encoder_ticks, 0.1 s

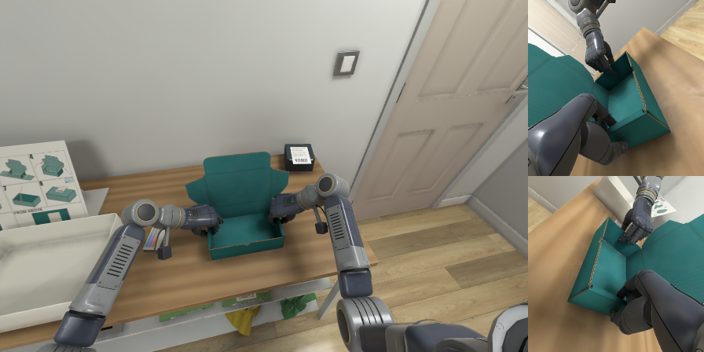R joints 5 28 -3 78 43 -90 -80, 524 -99 44, 17 8 -98, 15 98 10, 0, tips 13 41 122, 16 60 124, 7 45 62, -10 43 56, -22 42 51. L joints 48 34 -62 84 68 -70 -65, 508 115 47, 18 -14 -97, -26 95 -19, 8, tips 15 -26 124, 18 -45 122, 6 -51 69, -10 -43 56, -22 -42 51. Torso joints 592. Base. Camera 115 -8 658, 72 -7 -69, -10 -99 0
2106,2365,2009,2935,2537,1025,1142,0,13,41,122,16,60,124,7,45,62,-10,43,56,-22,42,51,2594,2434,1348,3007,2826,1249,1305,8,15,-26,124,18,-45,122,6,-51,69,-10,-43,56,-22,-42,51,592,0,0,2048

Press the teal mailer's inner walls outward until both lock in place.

2104,2363,2008,2926,2534,1031,1139,0,17,53,118,18,47,119,6,45,63,-10,43,55,-22,42,51,2600,2418,1354,2987,2843,1259,1277,0,19,-47,118,20,-38,118,6,-49,67,-10,-43,56,-21,-41,51,592,0,0,2048
